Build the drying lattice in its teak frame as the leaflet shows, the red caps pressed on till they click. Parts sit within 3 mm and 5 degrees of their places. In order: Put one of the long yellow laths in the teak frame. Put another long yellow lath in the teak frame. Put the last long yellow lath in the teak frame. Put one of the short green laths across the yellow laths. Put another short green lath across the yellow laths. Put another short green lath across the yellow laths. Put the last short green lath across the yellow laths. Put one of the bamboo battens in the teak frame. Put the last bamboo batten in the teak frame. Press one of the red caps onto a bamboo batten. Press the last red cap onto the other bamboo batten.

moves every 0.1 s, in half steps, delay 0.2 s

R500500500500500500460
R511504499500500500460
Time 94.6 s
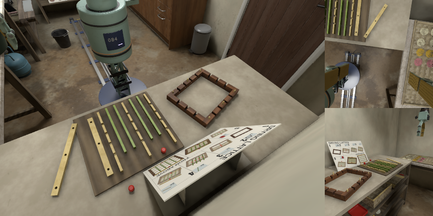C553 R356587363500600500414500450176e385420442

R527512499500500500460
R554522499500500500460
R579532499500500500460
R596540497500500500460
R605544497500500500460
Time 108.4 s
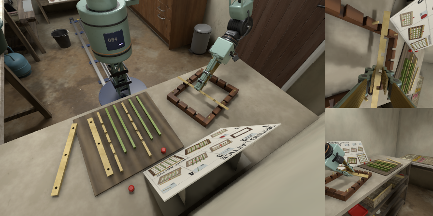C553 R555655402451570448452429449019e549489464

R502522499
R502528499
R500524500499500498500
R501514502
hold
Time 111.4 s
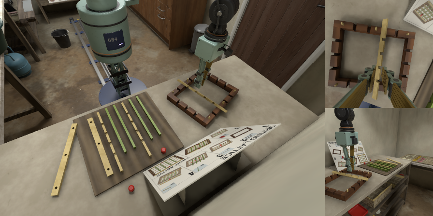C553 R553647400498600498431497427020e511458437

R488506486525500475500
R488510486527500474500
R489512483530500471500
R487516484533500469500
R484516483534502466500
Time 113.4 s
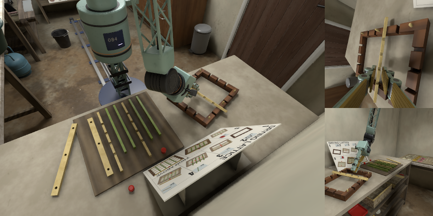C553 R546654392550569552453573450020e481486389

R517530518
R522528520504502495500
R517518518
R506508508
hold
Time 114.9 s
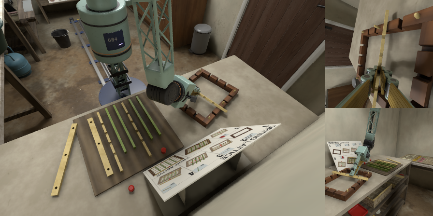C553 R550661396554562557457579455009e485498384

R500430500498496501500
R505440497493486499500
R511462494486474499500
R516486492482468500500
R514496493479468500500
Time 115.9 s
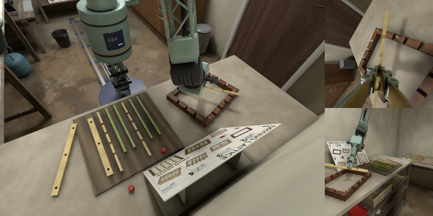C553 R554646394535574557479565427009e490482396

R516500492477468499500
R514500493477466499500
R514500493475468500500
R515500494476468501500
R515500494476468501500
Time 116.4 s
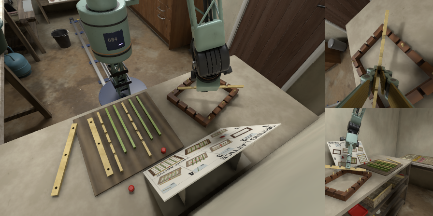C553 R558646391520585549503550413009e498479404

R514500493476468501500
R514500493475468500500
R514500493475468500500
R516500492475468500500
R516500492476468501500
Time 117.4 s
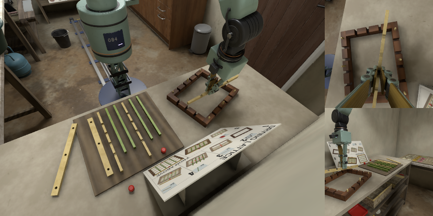C553 R565646387502599517555513417009e511470422

R512518493479474500500
R510536497484480499500
R504546498491488500500
R502540499
R500524500
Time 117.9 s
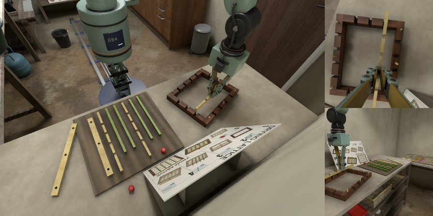C553 R568651386500600501572501431009e516469429

hold
hold
hold
R500512500500502500500
R497522499
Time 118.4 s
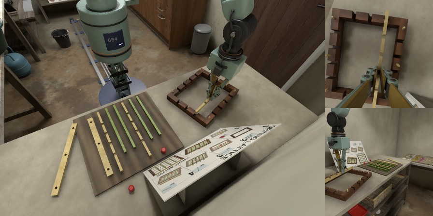C553 R568655386500600500573500432009e518472428

R499528498
R500526500
R501524502
R500524500
R500514500
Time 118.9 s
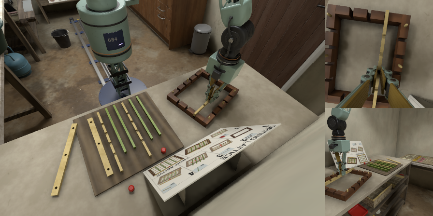C553 R568660386499600500573501431009e520476427

R500506500
hold
hold
R500504500500500500513
hold
hold
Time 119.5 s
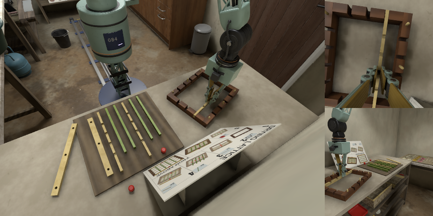C553 R568663386500600500573500431009e520478426

hold
hold
R500498500
R500488500
R500472500
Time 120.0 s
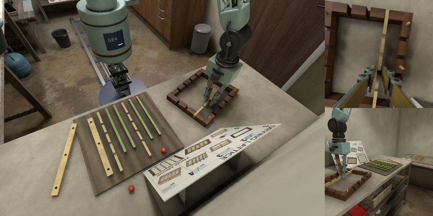C553 R568663386500600500573500431022e521478426

R497448499500502500500
R491426496500506500500
R476426488500514500500
R451450481501526502500
R436482473503536501500
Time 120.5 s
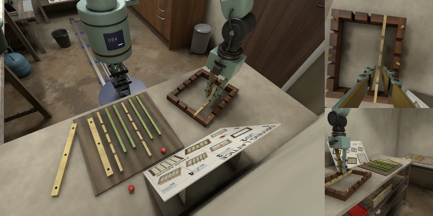C553 R567651385501600499571499429022e517471429

R430496469503540501500
R428500470501540502500
R430502469501538502500
R430502469501538502500
R430500469501538502500
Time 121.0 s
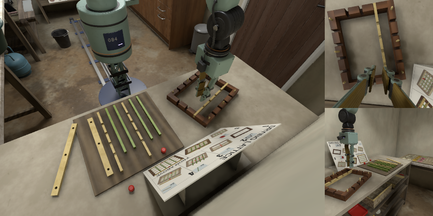C553 R551647378501600500545499411022e506464425

R430502471499540503500
R430502469499540503500
R430500471501538502500
R428502470501538502500
R430502471499538503500
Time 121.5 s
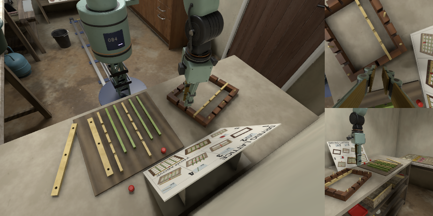C553 R533647370501600500511500401022e495461417

R432502470499540503500
R430500469499540503500
R430502469501538502500
R430502471501538502500
R430502471499538503500
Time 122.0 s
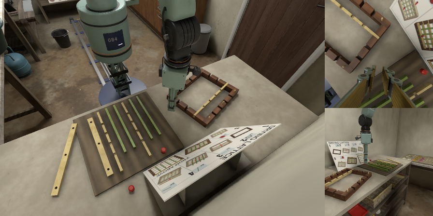C553 R515648363501600500476500403022e484460411

R430500471499538503500
R430500469499540503500
R430502469499540503500
R430502471499538503500
R430502471498538501500
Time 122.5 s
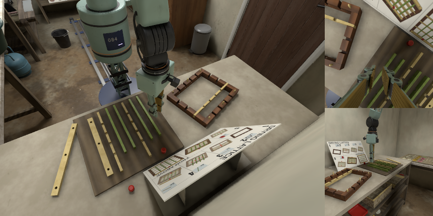C553 R497648355501600501444501417022e472459404

R430500469498538501500
R432506470501538502500
R438514472501536502500
R450526479499528503500
R471532488499516503500
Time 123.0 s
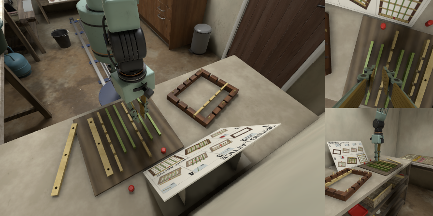C553 R479649347501600501419501441022e460459398

R488528495
R497516499
R501504502498500501500
R501500502
hold
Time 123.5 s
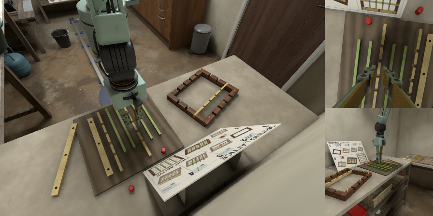C553 R474655345501600501414501450022e456464393

R500508500
R500524500498500501500
R499538498
R500544500498500501500
R500538500
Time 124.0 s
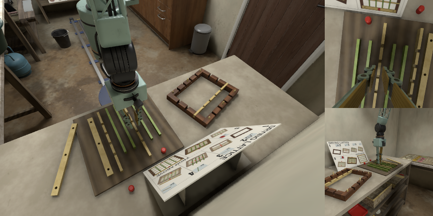C553 R474658345500600500414500449022e457465392

R500524500
hold
R500498500
R500500500500500500478
hold
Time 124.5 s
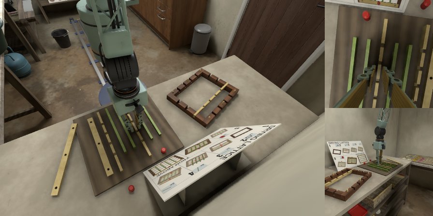C553 R474664345500600500414500450022e459471389

R500500500
hold
hold
hold
R500496500
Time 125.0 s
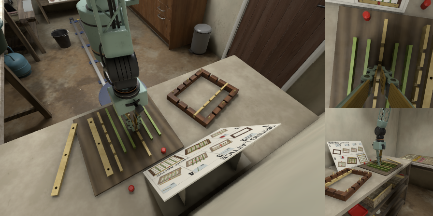C553 R474664345500600500414500450009e459471389

R500482500
R500460500
R505434504
R515420510500506500500
R543434525500518500500
R573460543503530501500
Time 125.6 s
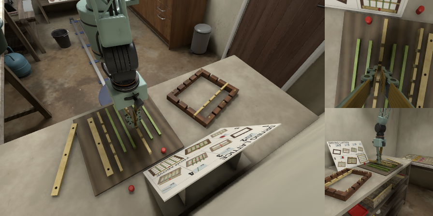C553 R475652346500600499413500451009e457462395

R593486555503536501500
R600496560503540501500
R598502561502540499500
R600504560501540497500
R598502561503540496500
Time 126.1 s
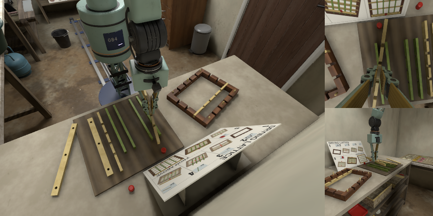C553 R494647357499600499403498477009e469457404

R600502560503540496500
R599502559503540496500
R600502560501540497500
R598502561501540497500
R598504561500540496500
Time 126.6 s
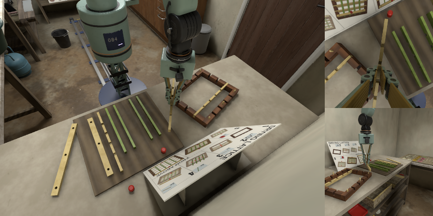C553 R519647373498600499401499513009e487457415

R598502561502540495500
R600502560503540496500
R600502560503540496500
R599504559503540496500
R590514554500536496500
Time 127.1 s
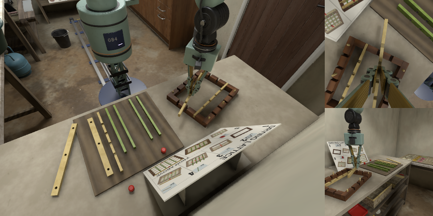C553 R545648389499600499412499547009e504459427

R577526547501530497500
R547538529503520496500
R520536512
R503526501
R499510498500500496500
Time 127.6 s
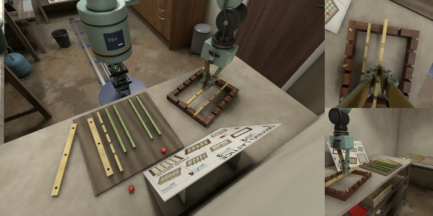C553 R563654400498600500427499569009e518465436

hold
hold
R497510499
R497520499
R499528498
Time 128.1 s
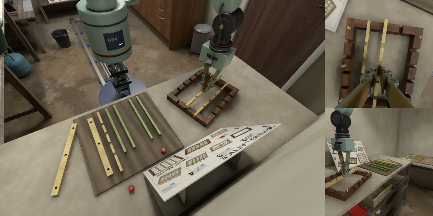C553 R563656400501600500427501569009e518467435

R500526500
R500524500
R500522500
R500514500
hold
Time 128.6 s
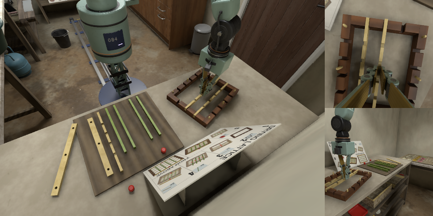C553 R563662400500600500427500569009e521472432

hold
hold
R500502500500500500513
hold
hold
hold
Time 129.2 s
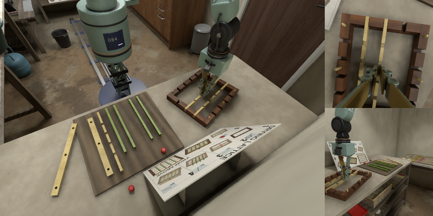C553 R563663400500600500427501569009e521473432

hold
hold
R500490500
R500472500
R495446498500498500500
R487422493500496500500
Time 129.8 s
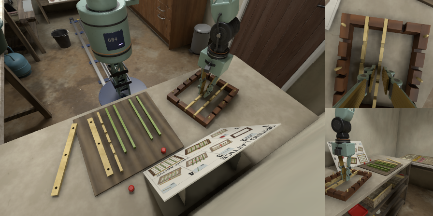C553 R563663400500600500427501569022e521473432

R466424479501490502500
R436450459501480502500
R409482444501470502500
R397496437503468501500
R397500437501468502500
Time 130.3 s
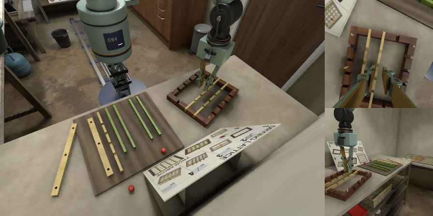C553 R556648396501600499422501563022e511460434

R397502437499468503500
R399500438499468503500
R397500439499468503500
R397502437499468503500
R397502437499468503500
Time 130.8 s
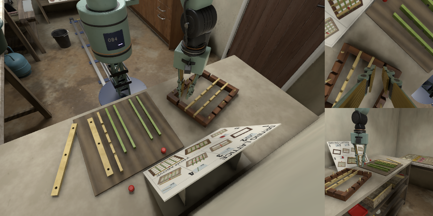C553 R530647380501600500408501538022e494457420

R398502436499468503500
R397502439497468504500
R397502437497468504500
R397502437497468504500
R398502436497468504500
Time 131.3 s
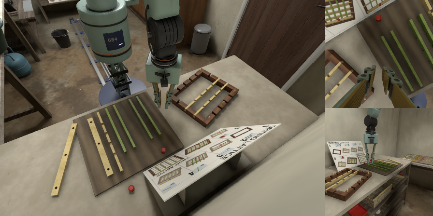C553 R504647364502600501400502510022e476457408

R399502438497468504500
R399500438499468503500
R397502437499468503500
R397502437497468504500
R397502439497468504500
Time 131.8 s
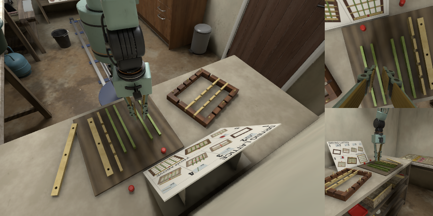C553 R478648348502600501402502481022e457459398

R401506441497470504500
R408516442497472504500
R429526456497478504500
R460532476497488504500
R484528491497496504500
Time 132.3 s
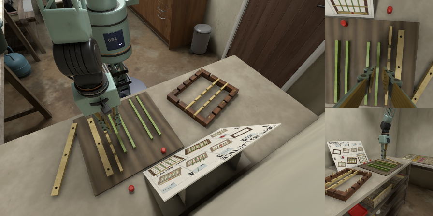C553 R452649332501600501411502454022e439463389

R498518496
R500504500
R501500502498500501500
hold
hold
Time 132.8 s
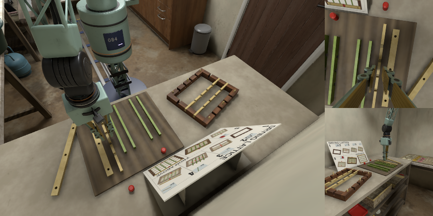C553 R447655329500600501414500449022e436467385

hold
R502514499
R502532499
R502546499
R502546499
R500530500
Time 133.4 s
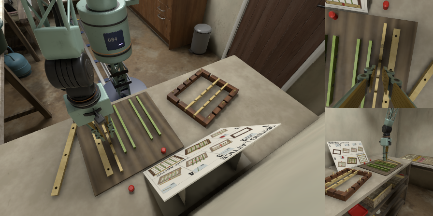C553 R447657329500600500414500449022e437469384

R500514500
hold
hold
hold
R500500500500500500478
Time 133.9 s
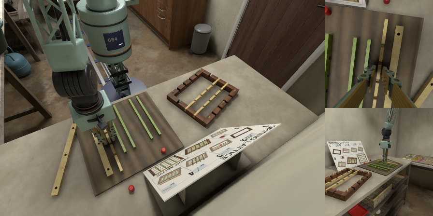C553 R447664328500600500414500449022e438474381

hold
hold
hold
hold
hold
